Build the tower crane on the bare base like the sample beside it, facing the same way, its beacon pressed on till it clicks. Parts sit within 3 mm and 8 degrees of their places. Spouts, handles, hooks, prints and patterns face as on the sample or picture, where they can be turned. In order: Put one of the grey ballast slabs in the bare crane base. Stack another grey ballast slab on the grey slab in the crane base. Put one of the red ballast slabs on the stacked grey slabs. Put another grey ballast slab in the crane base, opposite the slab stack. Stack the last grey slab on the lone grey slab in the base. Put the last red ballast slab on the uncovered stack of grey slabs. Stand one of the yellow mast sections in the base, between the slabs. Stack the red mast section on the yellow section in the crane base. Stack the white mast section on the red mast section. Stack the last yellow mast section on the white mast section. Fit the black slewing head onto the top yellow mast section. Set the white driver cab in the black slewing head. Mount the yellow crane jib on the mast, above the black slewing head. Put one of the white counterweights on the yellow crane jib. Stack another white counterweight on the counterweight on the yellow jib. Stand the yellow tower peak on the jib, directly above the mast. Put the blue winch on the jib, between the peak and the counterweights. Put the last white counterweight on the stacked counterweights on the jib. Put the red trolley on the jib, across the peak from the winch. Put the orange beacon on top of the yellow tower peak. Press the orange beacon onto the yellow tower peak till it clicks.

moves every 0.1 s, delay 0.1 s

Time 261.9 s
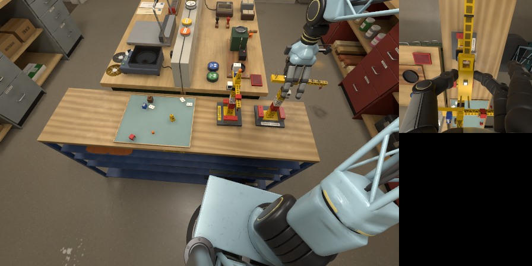C561 R598641399504600501492501400028t500474675i530600675m500525677r470595676e601520295

R498503510501501496500
R499503503
R500504500500500499500
R500504499
R500505500
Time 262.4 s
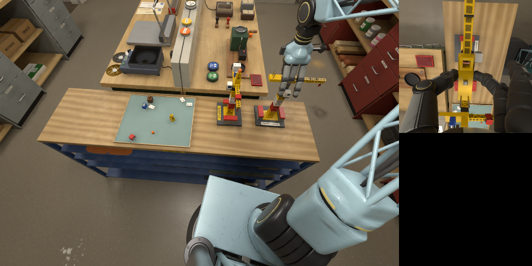C561 R598643401508600501492502400028t500474675i530600675m500525677r470595676e600521299

R500507500
R500512499
R500517500
R500518500
R500517500
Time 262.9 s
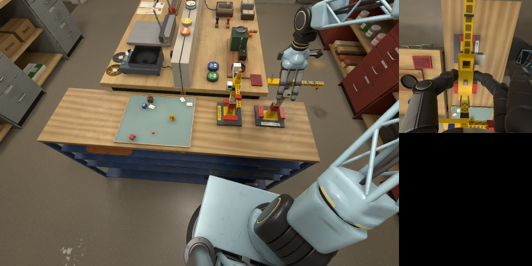C561 R598650401508600501492502400028t500474675i530600675m500525677r470595676e601522301

R499512500
R499506500
R500502500
R500500500
hold
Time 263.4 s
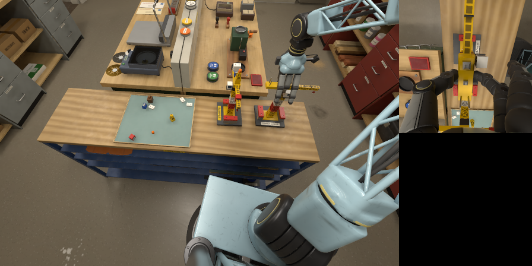C561 R598654401508600501492502400028t500474675i530600675m500525677r470595676e603524303

hold
Rt500513495m500478492
Rt500505499m500492498
Rt500499500m500500501
R500500500m500501500
Rt500499500
Rm500500499
Rt500497500m500502500
Rt500492500i500508495m500507500r500510495
Rt500491500i500514491m500508500r500519489
Rt500494500i500518487m500505500r500520488
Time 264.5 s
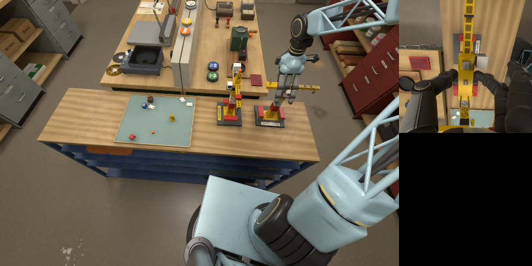C561 R598654401508600501492502400040t500468676i530603673m500531678r470599674e602524303

Ri500514490m500501500r500519487
Ri500512491r500513490
R500499500i500508494
R499493500r500505496
R498486500
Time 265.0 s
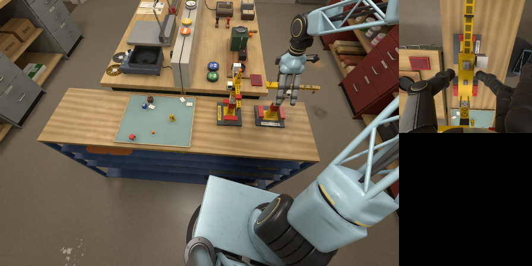C561 R598654401508600501492502400047t500464676i530623659m500534678r470622659e602524303

R494478500
R489472503500501501500i500500499
R476468509500503501500
R464468515500506500500
R454471520499510500500t500504499i500502498m500494499r500499501
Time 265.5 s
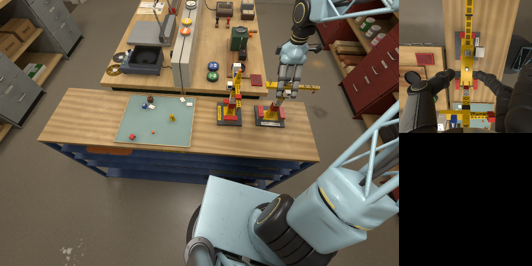C561 R592641403507600501489502401047t500464676i530622660m500534678r470624657e598520300

R450475523500513501500t500501500i500505496m500499500r500501500
R449481526500517501500t500505499i500504497m500493498r500498502
R448487528500519501500t500499501i500505496m500502501r500500499
R448496531500520501500
R450504531500520501500r500504496
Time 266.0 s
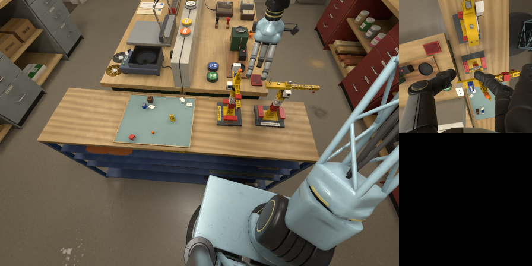C561 R565629416506600499463501407039t500467675i530623659m500529677r470622659e586522311

R452515530501520501500t500499500r500503497
R454526528501520501500i500502498m500501500r500503497
R457535522501520502500r500503497
R459541516502520502500r500503497
R461545509502520501500r500503497
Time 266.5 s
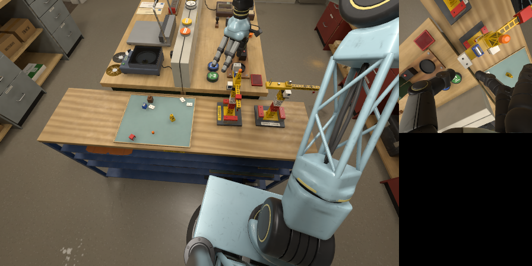C561 R539639431503600496430500428045t500465676i530623659m500533678r470619662e574534330

R461547503502520501500
R461547499502520501500r500503497
R462546495502519501500r500503497
R462546493502519502500
R462547491502520502500r500505496
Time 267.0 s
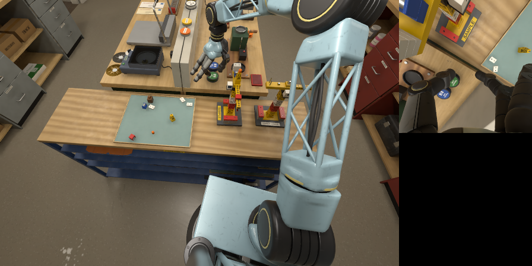C561 R515667433501600497407500464045t500465676i530623659m500533678r470616664e559545343

R462546489502520501500
R462546488502519501500
R462546488501516501500r500505496
R464545487501513501500r500504496
R467541488501509501500
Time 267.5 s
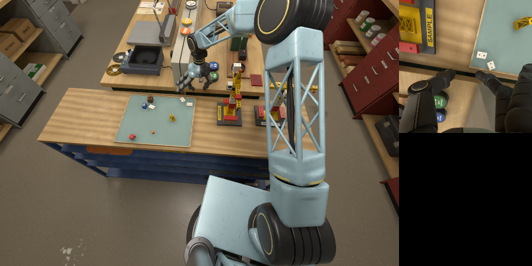C561 R496690428499600499400499495045t500465676i530623659m500533678r470621660e545553348

R471535489501505500500r500504496
R480525492501502500500r500503497
R488515495
R496506497
Rr500503497
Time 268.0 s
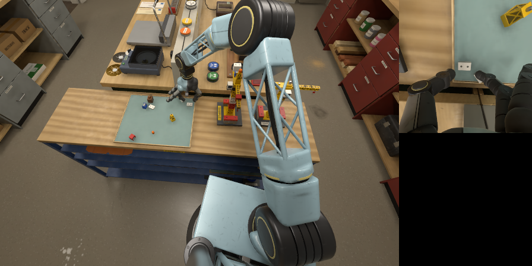C561 R482707423499600500400499505045t500465676i530623659m500533678r470620661e534561352

R500500500
Rr500503497
Rr500503497
R501503500r500503497
R502507500r500507494
R503511500
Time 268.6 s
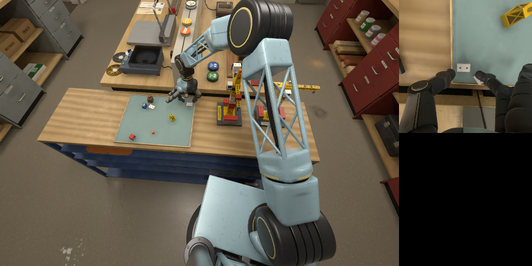C561 R482708423498600500400498505045t500465676i530623659m500533678r470617663e533561352

R504513499500500501500r500507494
R502510499
R499505500
R493501500
R488500500
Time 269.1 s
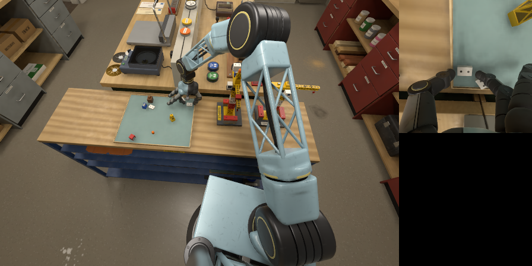C561 R482713423497600500400497505045t500465676i530623659m500533678r470625657e534564354

R486500501
R488500501
R496499500
R503497499
R505497499
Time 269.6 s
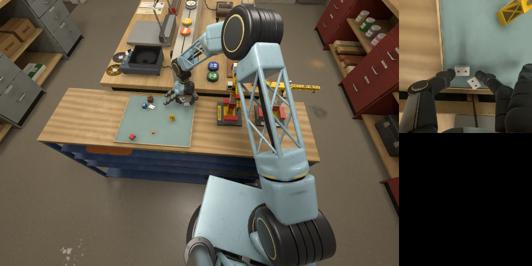C561 R478713423498600500400498505045t500465676i530623659m500533678r470625657e530566354

hold
R500500500
hold
R500500500
R501504500499498500500
R503507500499496499500
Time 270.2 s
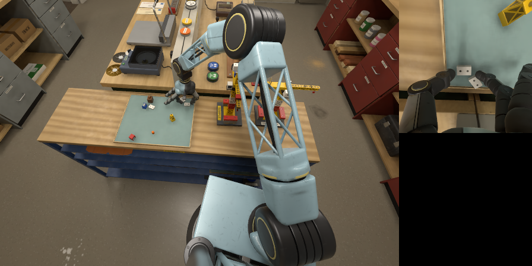C561 R478712423497600500400497505045t500465676i530623659m500533678r470625657e531566354

R503507500499497499500
R500505499
hold
R500503500
hold
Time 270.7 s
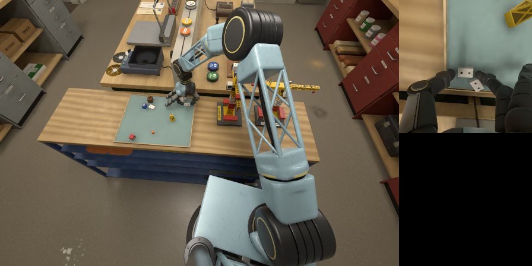C561 R479715423499600499400499501045t500465676i530623659m500533678r470625657e531567355

Rt500503500i500502498m500496500
Rt500504500m500495500
hold
Rt500505500m500495500
Rm500495500
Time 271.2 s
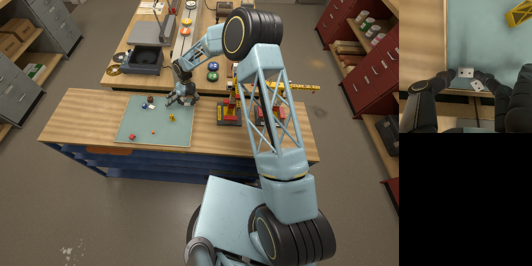C561 R479715423499600499400499501040t500466676i530622660m500529678r470625657e531567355

Rt500505500m500495500
Rt500505500m500495500
Rm500495500
Rt500502500m500499500
Rt500503499i500502498m500496499r500499501
Rt500505498i500498502m500493497r500495504
Ri500495504r500492507
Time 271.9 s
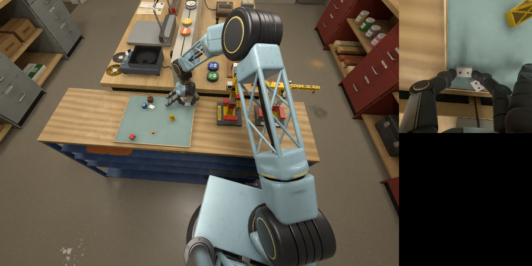C561 R479715423499600499400499501033t500467676i530621660m500524678r470624657e531567355

R499500499t500506499i500493505r500492507
R499496499i500494505m500495499r500492506
R502490500t500506499i500497502r500494505
R505484501m500494499r500495504
R506484501i500501499m500493498r500494504
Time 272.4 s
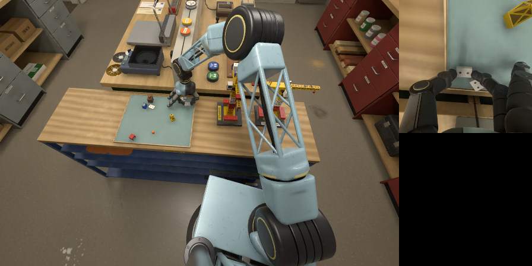C561 R480712423499600499400499501032t500469676i530610669m500523678r470613666e532565354

R506487500i500502499r500497502
R504492500
R502497500
hold
hold
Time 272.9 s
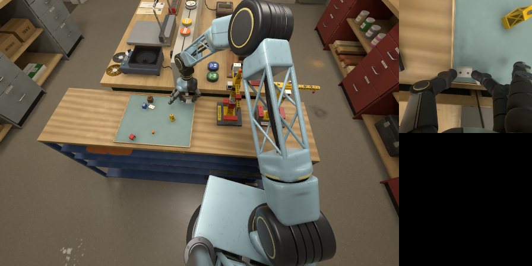C561 R482707423498600499400498501032t500469676i530610669m500523678r470606671e534562353

R500499499
hold
hold
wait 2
R503494500
R507486500
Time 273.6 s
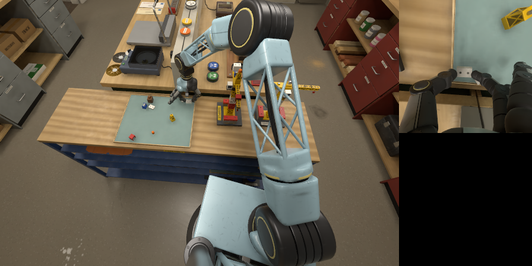C561 R482707423498600499400498501032t500469676i530611668m500523678r470606671e535561352

R514473500
R520462501
R526453502
R529449501
R531447502500502500500
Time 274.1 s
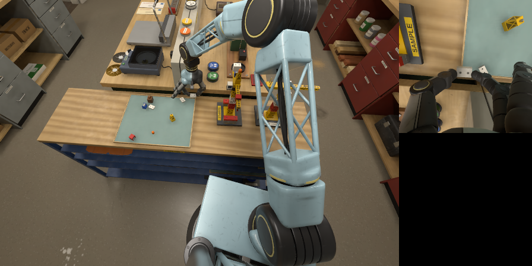C561 R490691423498600499400498501032t500469676i530611668m500523678r470606671e542551347

R532448502499506500500
R532448502499513500500
R533449502499519500500
R535450502500525499500
R537452503500529499500
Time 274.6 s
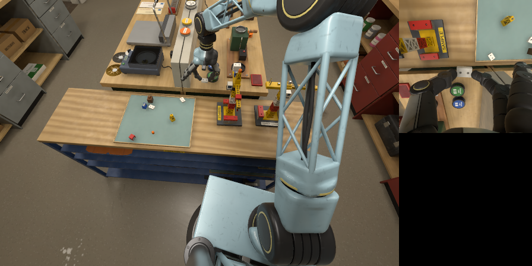C561 R510659425498600500403498524032t500469676i530611668m500523678r470606671e553533331

R539454503499530500500
R543457503499530500500
R547462501500531499500
R549467499500531499500
R553475494500530500500
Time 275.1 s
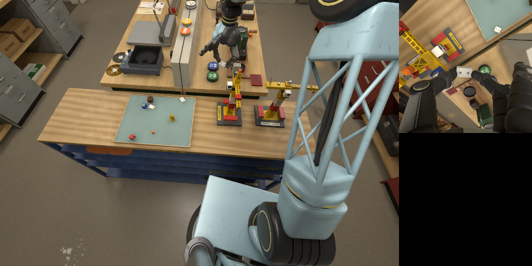C561 R530638426498600501428498569032t500469676i530611668m500523678r470606671e557525321

R557485489499529500500
R557495482499530499500
R554502476500530499500
R552507471500528499500
R550511468500525500500
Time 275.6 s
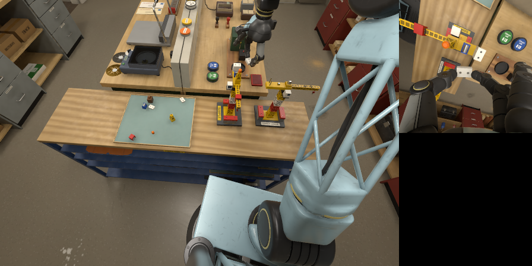C561 R563632416500600502483498599031t500469676i530611668m500523678r470606671e563516307

R544514470500518500500
R536514473500510499500
R525511480499505499500
R514507489
R506504495
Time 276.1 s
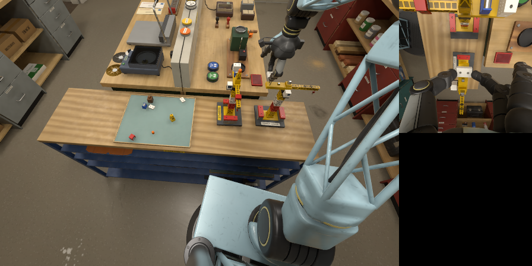C561 R582638403500600502508498600031t500469676i530611668m500523678r470606671e566513301

hold
hold
hold
hold
hold
R503501503500500502500
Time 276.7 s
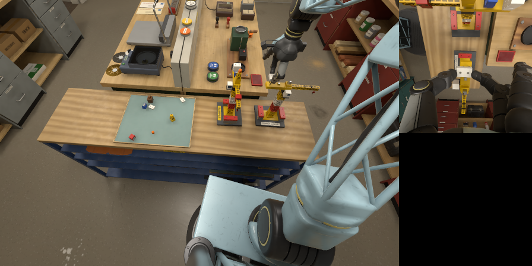C561 R583639402500600501508499600031t500469676i530611668m500523678r470606671e567513301

R506502505500499503500
R505503504
R501503501
R499504500
R500506500
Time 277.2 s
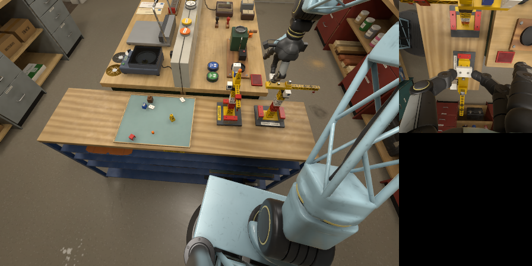C561 R585640403498600501507499600031t500469676i530611668m500523678r470606671e569515303

R501507500
R500508500
R500514499
R500519499500499501500
R500515499
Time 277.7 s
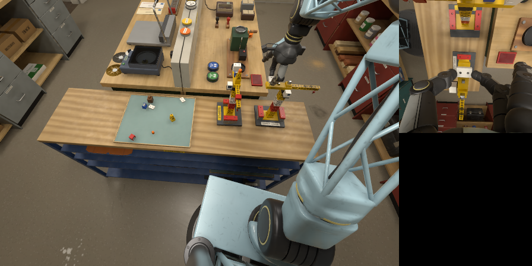C561 R585645403498600501507499600031t500469676i530611668m500523678r470606671e569516305

R500507500
hold
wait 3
Rt500502500m500496499r500502498
Rt500499500m500499500r500501500
Rm500501500
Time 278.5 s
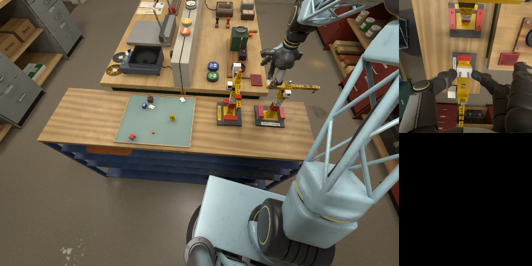C561 R585649403497600501506499600032t500468676i530611668m500523678r470605672e570517307

Rm500501500r500502499
Rt500499500m500501500
Rm500501500r500499501
Rt500494500i500501499m500505500r500501500
Rt500493500i500507495m500510500r500509493
Rt500494500i500509493r500513491
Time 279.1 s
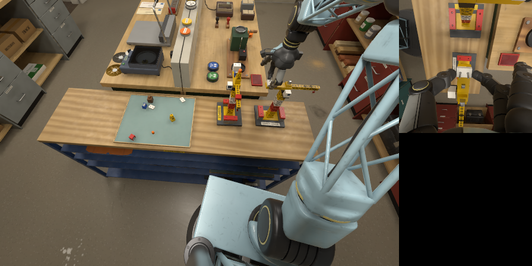C561 R585649403497600501506499600039t500465676i530611668m500527678r470606672e570517307

Rt500498500i500510492r500515489
Rt500501500i500508493r500511491
Rt500502500r500507494
R500497499
R500490498i500502498r500502498
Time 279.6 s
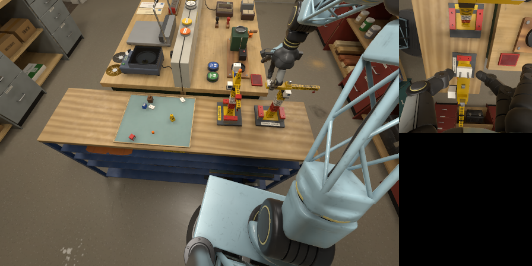C561 R585649403497600501506499600050t500462676i530623658m500535678r470623658e570516306

R498480498
R494471498
R483466498500499499500
R469465498500497499500
R456467498500492500500t500504500m500496500
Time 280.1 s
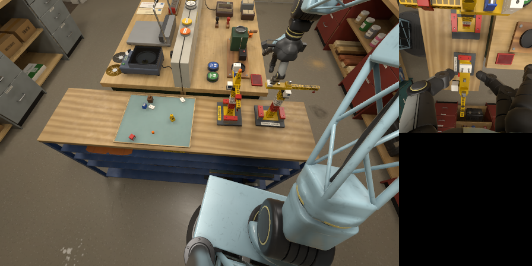C561 R579635402498600501505499600049t500463676i530624657m500535678r470624657e565512298

R448473498500486500500t500505500m500495500
R445482498500481500500t500505500m500495500
R442489500500476500500t500505500m500495500
R441498501499472500500t500502499m500497499
R441508502499470500500t500505499i500495505m500492498r500495504
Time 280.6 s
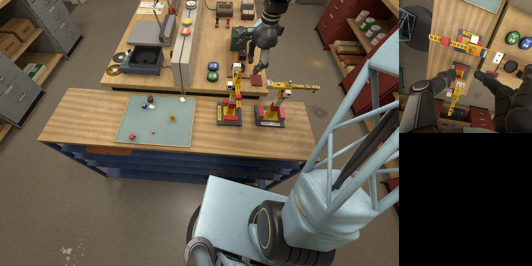C561 R550624402498600501471498596038t500468676i530624657m500529678r470624657e559510295

R445519505500470500500t500502500i500501500m500499500r500501500
R449528507501470501500t500502500i500499501m500497500r500499501
R455536509500470501500t500500501i500502498m500502501r500503498
R459542511500471500500
R463546512501471500500
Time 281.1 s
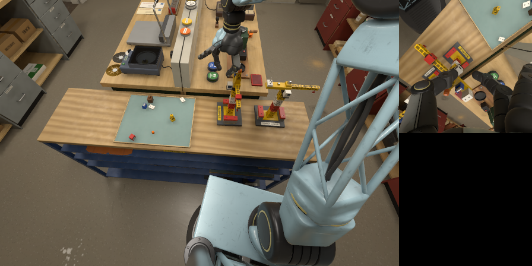C561 R522638405498600499423499564032t500471676i530622659m500526678r470624657e554517310

R465548513501470501500
R468548515501470501500
R468548516501470501500
R468548516501470501500
R467547518501470501500
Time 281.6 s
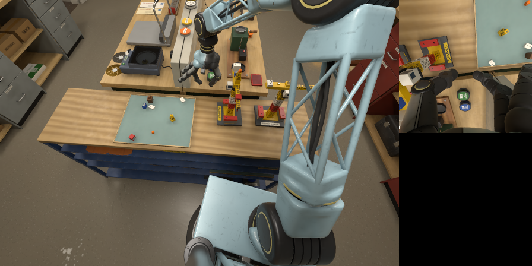C561 R504662412498600498401499517033t500470676i530622659m500527678r470625657e551529327

R467547519501471500500
R467546520502471500500
R466545520502473501500
R467545520501478501500
R468543520501484501500
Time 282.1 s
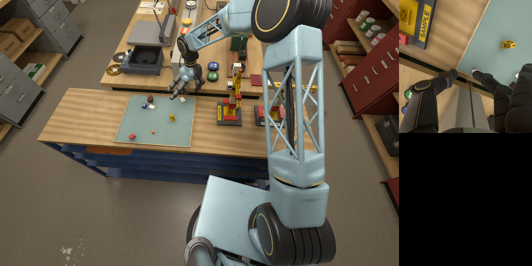C561 R486687422499600498407498462033t500470676i530622659m500527678r470625657e544552347

R471539518501489501500
R478530514502494500500
R487520509
R493510504501500501500
hold
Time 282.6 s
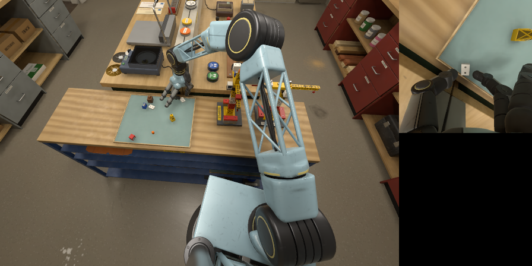C561 R472707430499600499416498446033t500470676i530622659m500527678r470625657e534572358

R501500501
hold
hold
hold
hold
hold
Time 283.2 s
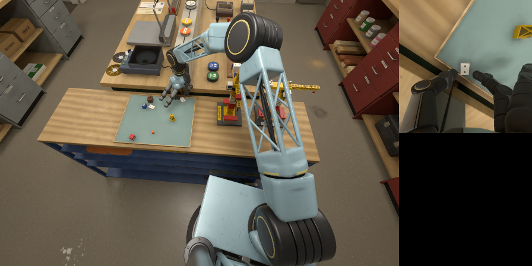C561 R471707431498600499416498446033t500470676i530622659m500527678r470625657e534572358

R501500500
hold
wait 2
R501505500t500502499m500498499
R501510500499499500500t500505498i500500499m500494498r500497502
R501515499t500502500i500502498m500499500r500499500
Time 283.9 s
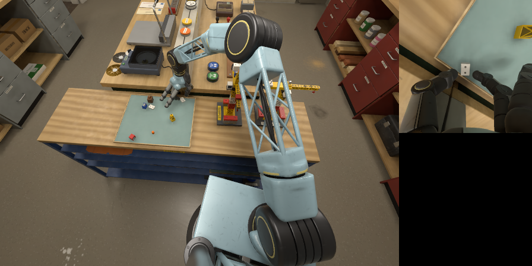C561 R472709431498600499416498446032t500471676i530622659m500526678r470625657e534573359

R501515500t500504499i500501499m500496499r500498501
R500512500t500499501m500502502r500502498
R500509500i500505496m500502501
hold
Rt500500501m500499500
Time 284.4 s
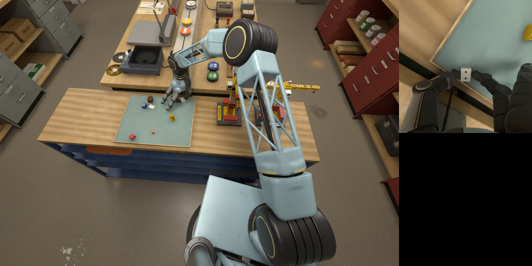C561 R472715431498600498417498445028t500474675i530623659m500525678r470624657e533577361

R500502500500500500500t500504501m500495500
hold
Rt500504500m500495500
R500503499t500505500m500495500
Rt500502500m500499500
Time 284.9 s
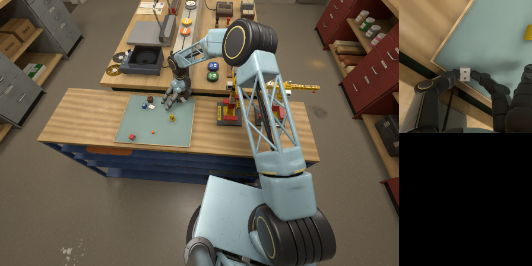C561 R472714431499600499416498445021t500476676i530624657m500520678r470624657e533577360

Rt500503499i500499501m500495498r500499501
Rt500506498i500495504m500491497r500496504
R499502499i500493506m500491497r500493506
R499498499t500507498i500493506m500491497r500492506
R500494499i500492506r500492506
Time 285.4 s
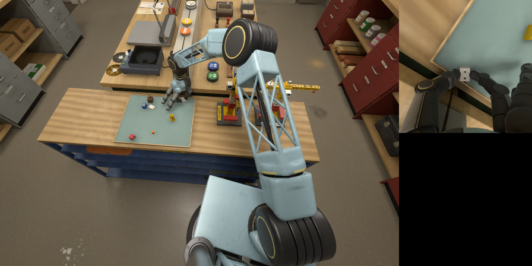C561 R472714431499600499416498445019t500477676i530620661m500519678r470620661e533577360

R505487497i500492506r500492506
R509484495500501500500i500492506r500492505
R509485495500502500500i500492505r500492505
R507489496500502500500i500493505r500492505
R505494498i500496503r500492505
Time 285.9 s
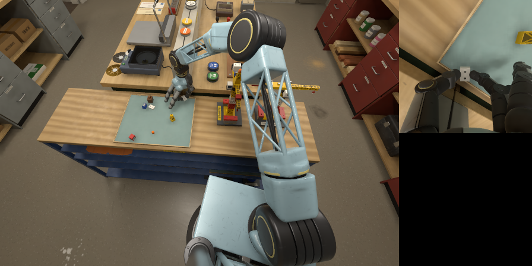C561 R475708429498600499415498447019t500477676i530608670m500519678r470608669e535571358

Ri500496502r500492505
R500500500499500500500i500501499r500491504
hold
Rr500495502
R501498499
